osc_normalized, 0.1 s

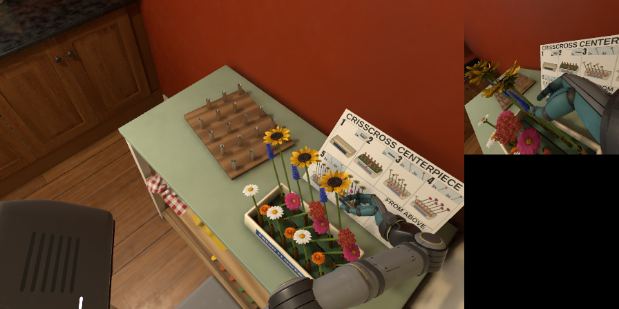R 517 32 267, -36 81 -47, 93 30 -20, 8, tips 13 25 104, 13 54 105, 5 36 61. Base. Camera 46 -50 1017, 39 43 -81, 74 -68 -1

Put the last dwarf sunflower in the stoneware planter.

[0.027, -0.064, 0.043, 0.000, 0.000, 0.000, 0.73, 0.000, 0.000, 0.000, 0.000, 0.000, 0.000, 0.000, 0.000, 0.000, 0.000, 0.000, 0.000]
